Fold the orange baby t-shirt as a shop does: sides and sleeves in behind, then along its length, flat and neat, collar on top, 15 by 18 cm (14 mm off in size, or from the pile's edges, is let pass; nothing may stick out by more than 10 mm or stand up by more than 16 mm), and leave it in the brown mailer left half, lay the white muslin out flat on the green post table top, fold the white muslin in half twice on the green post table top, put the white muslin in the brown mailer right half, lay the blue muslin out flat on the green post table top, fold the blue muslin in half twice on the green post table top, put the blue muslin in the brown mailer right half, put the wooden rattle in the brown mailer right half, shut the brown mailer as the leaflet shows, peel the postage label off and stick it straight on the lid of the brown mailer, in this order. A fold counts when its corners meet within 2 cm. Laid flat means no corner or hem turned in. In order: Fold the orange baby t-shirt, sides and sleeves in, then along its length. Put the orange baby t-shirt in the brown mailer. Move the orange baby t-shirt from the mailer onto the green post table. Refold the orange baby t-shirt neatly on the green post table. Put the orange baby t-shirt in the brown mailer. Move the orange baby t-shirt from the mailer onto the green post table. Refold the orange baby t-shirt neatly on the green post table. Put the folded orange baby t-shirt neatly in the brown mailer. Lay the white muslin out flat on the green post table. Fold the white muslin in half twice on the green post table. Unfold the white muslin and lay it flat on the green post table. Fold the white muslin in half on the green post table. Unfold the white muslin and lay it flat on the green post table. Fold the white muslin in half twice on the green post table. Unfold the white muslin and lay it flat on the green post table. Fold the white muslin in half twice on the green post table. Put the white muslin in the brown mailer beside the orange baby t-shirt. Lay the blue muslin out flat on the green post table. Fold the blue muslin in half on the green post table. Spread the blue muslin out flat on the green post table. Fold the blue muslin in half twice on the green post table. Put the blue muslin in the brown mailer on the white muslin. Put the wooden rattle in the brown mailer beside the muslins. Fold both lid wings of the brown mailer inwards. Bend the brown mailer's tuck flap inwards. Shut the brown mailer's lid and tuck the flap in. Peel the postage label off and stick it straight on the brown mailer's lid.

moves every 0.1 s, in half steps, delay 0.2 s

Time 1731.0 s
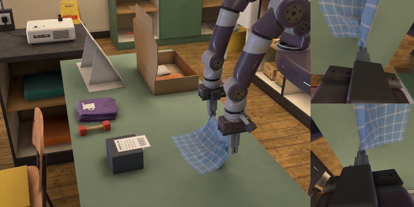C528 R559687573507600503403507476002e582567585 L568688515507600501597493523002e596569517

R545526512505500485500 L532520510505500485500
R543526512505500483500 L530520511505500483500
R541528513503500483500 L530522509505500483500
R539532511503500485500 L528526507503500485500
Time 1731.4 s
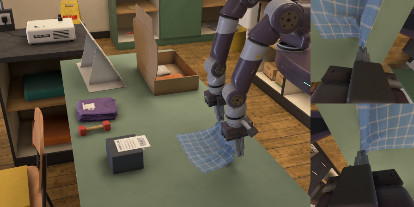C528 R568693576519598506405520476002e580572584 L574693517519598504595480523002e593575517

R532532508504500489500 L523528504502500489500
R517530505500500500500 L510528500500500502500
R502526502496500513500 L500524498497500515500
R496520501495500517500 L498518498495500517500
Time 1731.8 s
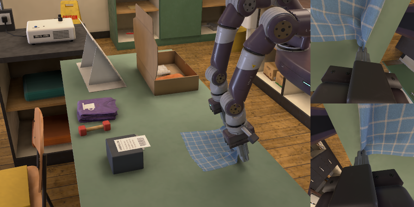C528 R574700577525596508406526477002e578579582 L578700518525597506594474522002e591581517

R496512501497500515500 L496512499497500515500
R496506501498500511500 L498506498
R498500500
hold
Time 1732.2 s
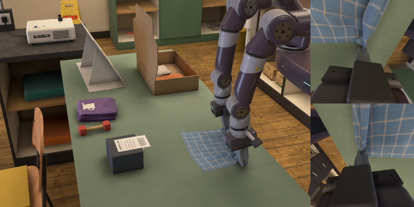C528 R573704577516599505404516476002e579580582 L577703518516599504596483523002e592581518

hold
hold
R502500500499500506500 L500500498499500506500
R502502500496500513500 L500502498498500509510
R500504500495500517500 L502500500496500511500
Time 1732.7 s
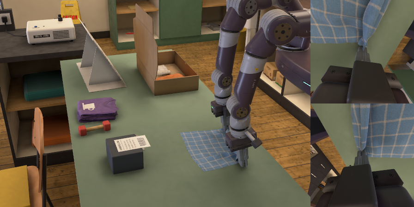C528 R573704577514599505404515476002e580580582 L577703518516599503596484523002e592581518

R498506500495500519500 L500498500496500511517
R500504500497500515500 L502490498498500509500
R502502500498500511500 L506482497499500506507
R502502500499500506500 L512472498499500504500
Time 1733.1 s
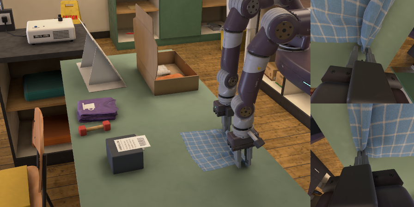C528 R573706577503600502403503476002e582579582 L577703518508600501597492523029e593579518

L514464497498500502503
R500498502500500502500 L516464499
L516468501500500500503
L518472501
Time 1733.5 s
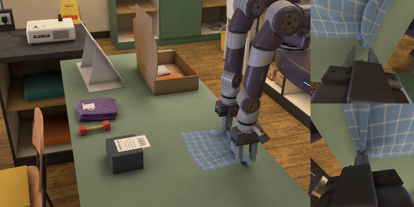C528 R573706577499600501403499476002e586580583 L579697517505600500597495523039e596572518

L516474501
L512478500
L510484500
L506492501
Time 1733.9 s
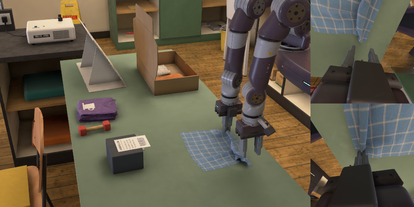C528 R573706577498600501403499476002e586580583 L583691517505600500597495523042e600567518

L502496502500500500503
hold
hold
hold
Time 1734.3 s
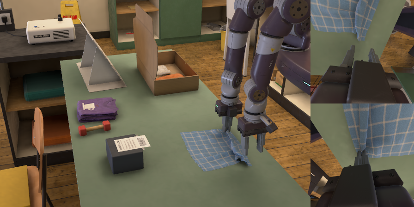C528 R573706577498600501403499476002e586580583 L584689517505600500597495523045e600566518

hold
R502500500
R502502500498500502500
R504500499499500504508
hold
R506500501500500500512
R509500502
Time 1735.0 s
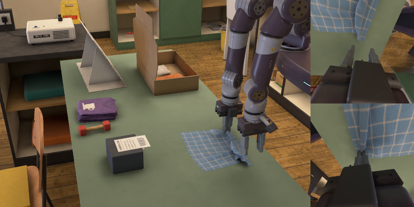C528 R573706577497600500403497476010e589581584 L583689517505600501597495523045e600566518

R509500502500500500507
R507498503
R507498503500498500507
R509500502
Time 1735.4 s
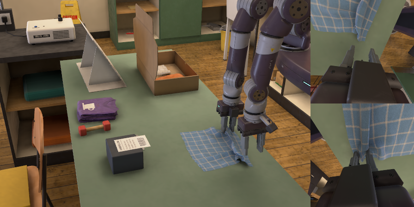C528 R574706577497600500403497476024e589581584 L583689517505600501597495523045e600566518

R508500500500500500507
R508500500
R507500503500500500508
R509500502
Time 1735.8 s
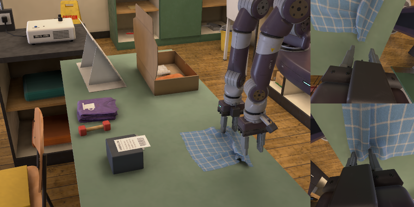C528 R576706577497600500403497476037e590581584 L584689517505600500597495523045e600566518

R509500502500500500507
R507500503
R507500503500500502506
R507500503
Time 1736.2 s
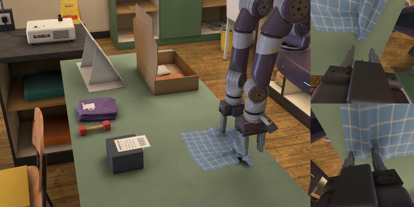C528 R577706578497600500403497475052e591581585 L584689517505600500597495523045e600566518

R507500503500500500504
R506502501
hold
hold
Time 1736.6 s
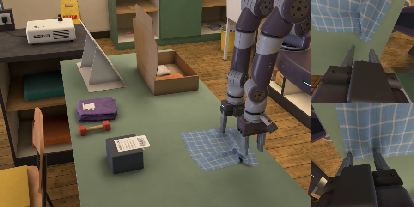C528 R578706578497600500403497475062e592581585 L584689517505600500597495523045e600566518

hold
L497504505500498502500
L490508510
L483512517499498504500
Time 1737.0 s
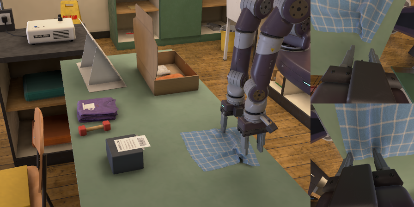C528 R578706578497600500403497475062e592581585 L583690518505600501597495524045e600566519

L479516520497498507500
L479520520498498509500
L481522520500496508500
L488528512
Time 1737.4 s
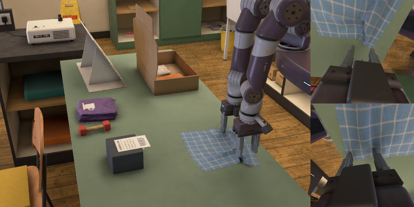C528 R578706578497600500403497475062e592581585 L579694522501600499597500525045e598570522

L495532505499498504503
L500532500
L504530499
L504522501
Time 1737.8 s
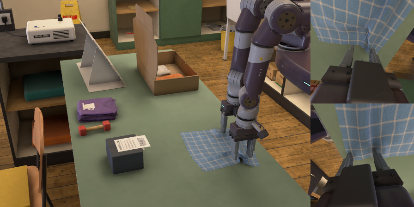C528 R578706578497600500403497475062e592581585 L577701523498600499596502527048e595577524

L504516501
hold
L502502500500500500503
L500500500500500500503
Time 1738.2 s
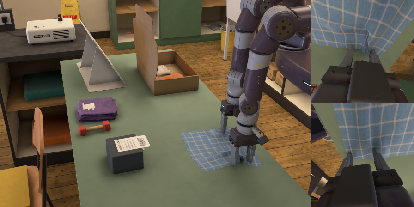C528 R578706578497600500403497475062e592581585 L577705523498600499596503527048e594580524

hold
hold
hold
L504498501
hold
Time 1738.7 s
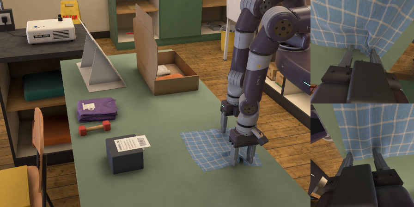C528 R578706578497600500403497475062e592581585 L577705523498600499596502527051e594581524

L504498501
L502500502
L502500502500502500505
L504500501
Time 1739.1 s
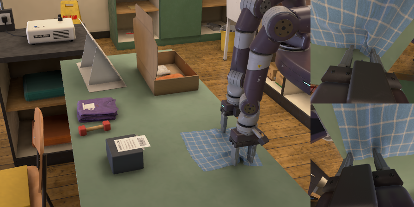C528 R578706578497600500403497475062e592581585 L577705524498600499596502527051e594581524

L507500503500500500507
L509500502
L509500502500500500507
L509500502
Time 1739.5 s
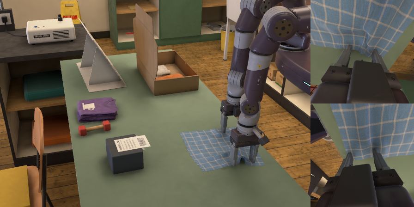C528 R578706578497600500403498475062e592580585 L578706524498600499596502526063e595581524

L509500502500500500507
L508502500
L508500500500500500507
L509500502
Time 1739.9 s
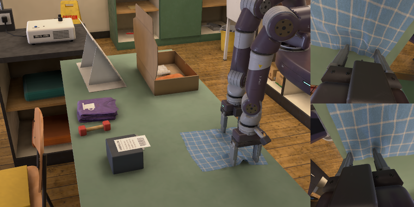C528 R578706578497600500403498475062e592581585 L580706524498600499596502526077e595581524

L507500503500500502506
L506500501
L506502501500500500504
L504502501
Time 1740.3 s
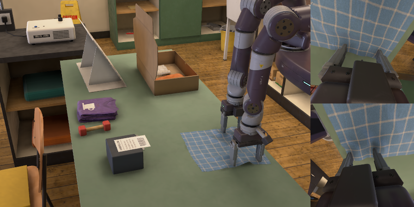C528 R578706578497600500403498475062e592581585 L581706525498600499596502526090e596580525

L504500501
hold
hold
R500500502500500502504
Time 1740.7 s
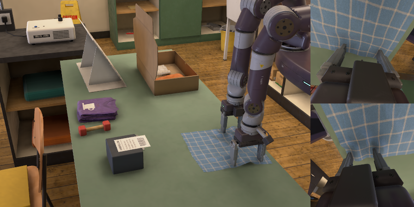C528 R578706578497600500403498475062e592581585 L582706525499600499596502526094e596580525

R500498502
R502498502500500502505
hold
R502500500498500500505
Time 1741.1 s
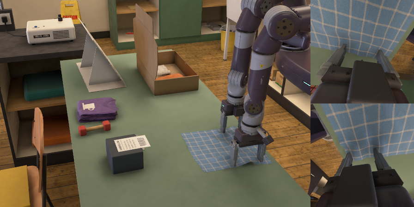C528 R579706578497600501403497475071e593581585 L582706525499600499596502526094e596580525

hold
R500502500500500500504
hold
R502500502
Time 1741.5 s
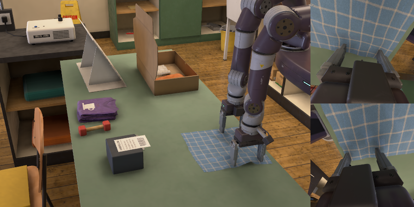C528 R578706578497600500403497475080e592580585 L582706525498600499596502526094e596580525

hold
hold
hold
R500492500 L500490502
R502482498500500502497 L500480502498500502497
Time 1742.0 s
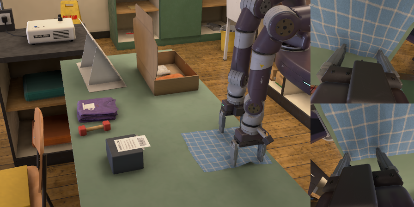C528 R579706578497600500403497476080e592580585 L582706525498600499596502526094e596580525

R500472498500500500500 L498472500
R498466498500500498496 L500466500500500498493
R487464494501500496500 L493464497501502496500
R474462493503500495495 L487466494501504496493
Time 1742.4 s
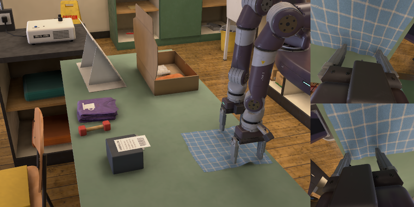C528 R578701578497600500403497475073e591575585 L581701525498600499596503526083e598575525

R468464494503500495500 L484466493501504496500
R468466492501500496496 L485466495501504496492
R468468492499500496500 L485468497
R466470492500500498496e487480505 L483470497500500500493e504490497
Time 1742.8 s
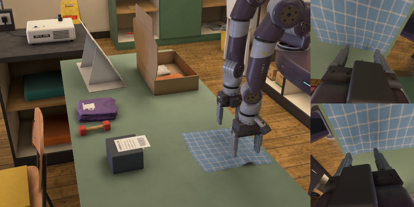C528 R572694576500600502403501475064e585567583 L578693524501600500597499524068e598569523

R466474492 L483472497
R468478494 L483476497500500500496
R475482495 L487482498
R483486495 L492484500
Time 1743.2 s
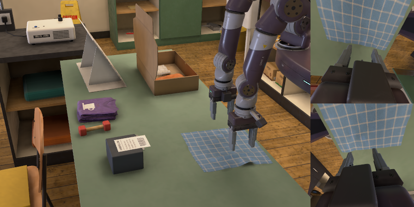C528 R565688575502600501403502475060e583564584 L574687523502600500597499523058e599565523

R491492498
R498496500500500500497 L500496500
R502498500500500500497
hold
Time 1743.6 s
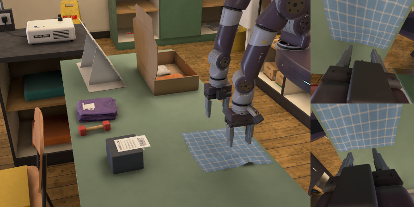C528 R561685574502600501403502475060e583563585 L573685523502600500597498523058e600564523

hold
R502500502
hold
hold
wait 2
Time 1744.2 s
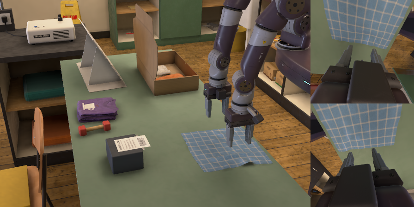C528 R561685574502600501403502475057e583563585 L573685523502600500597498523058e600564523

R502498500
L502500498
R502498498
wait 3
L509506502500500500493
L515514503500500500481
